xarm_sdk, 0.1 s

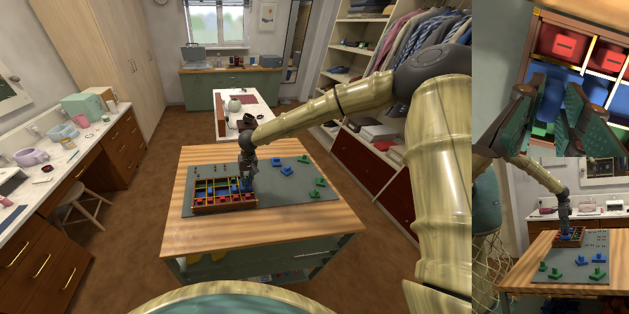R 691 6 118, 0 0 -100, -22 98 0, 21. Base. Camera 136 7 718, 77 7 -64, 9 -100 0
arm.set_servo_cartesian([691.1, 5.9, 118.3, -180.0, 0.1, -167.6])
arm.set_gripper_position(160)
base.move(0.0, 0.0, 0.0)

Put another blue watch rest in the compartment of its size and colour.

arm.set_servo_cartesian([690.2, 5.6, 110.1, -180.0, 0.1, -167.6])
arm.set_gripper_position(2)
base.move(0.0, -0.2, 0.0)
